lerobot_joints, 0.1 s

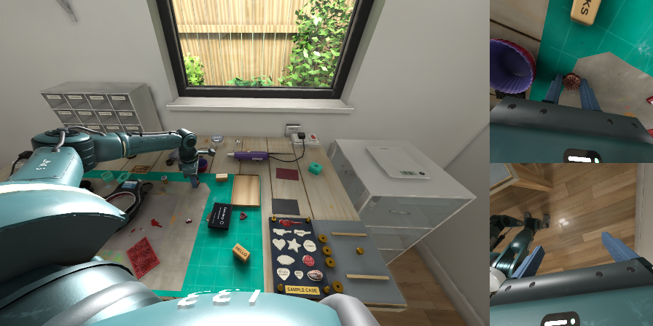R joints 108 106 -97 124 -88 102 0, 267 -460 213, -2 0 -100, 31 -95 -1, 110. L joints 69 64 -91 75 86 -70 -44, 465 464 12, -2 0 -100, -82 -57 1, 33. Torso joints 460. Base. Head 28 40. Camera 104 39 548, 68 36 -64, 46 -89 0
{"right_j1.pos": 108.0, "right_j2.pos": 106.4, "right_j3.pos": -97.0, "right_j4.pos": 124.0, "right_j5.pos": -88.1, "right_j6.pos": 102.4, "right_j7.pos": 0.1, "right_grip.pos": 100, "left_j1.pos": 68.9, "left_j2.pos": 64.3, "left_j3.pos": -90.6, "left_j4.pos": 75.2, "left_j5.pos": 86.0, "left_j6.pos": -69.8, "left_j7.pos": -43.6, "left_grip.pos": 30, "t1.pos": 460.3, "forward.pos": 0.0, "left.pos": 0.0, "turn_left.pos": 0.0, "pan.pos": 27.6, "tilt.pos": 40.0}

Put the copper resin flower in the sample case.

{"right_j1.pos": 108.0, "right_j2.pos": 106.5, "right_j3.pos": -97.0, "right_j4.pos": 124.0, "right_j5.pos": -88.1, "right_j6.pos": 102.5, "right_j7.pos": 0.0, "right_grip.pos": 100, "left_j1.pos": 71.0, "left_j2.pos": 66.0, "left_j3.pos": -89.7, "left_j4.pos": 78.4, "left_j5.pos": 85.4, "left_j6.pos": -73.0, "left_j7.pos": -42.1, "left_grip.pos": 24, "t1.pos": 460.1, "forward.pos": 0.0, "left.pos": 0.0, "turn_left.pos": 0.0, "pan.pos": 27.4, "tilt.pos": 40.0}
